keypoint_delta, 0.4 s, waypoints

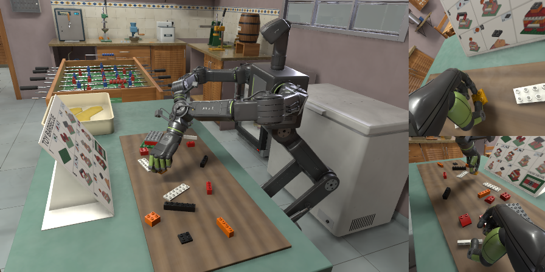R -57 522 1212, 46 84 -28, -51 -1 -86, 13, tips 18 27 107, 17 67 108, 7 44 74, -10 41 66, -22 39 59. L -130 533 857, 0 100 1, 56 -1 83, 8, tips 17 -30 107, 18 -61 108, 6 -44 67, -10 -42 59, -21 -40 53. Base. Camera 581, 2 42 91, 100 -4 0

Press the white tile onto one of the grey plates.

R543495469423534561436534545t500499500i500500500m500500500r500500500l500500500 L500500500496500494505500507t500496498i501504498m500500499r500500499l500500500 B500500500
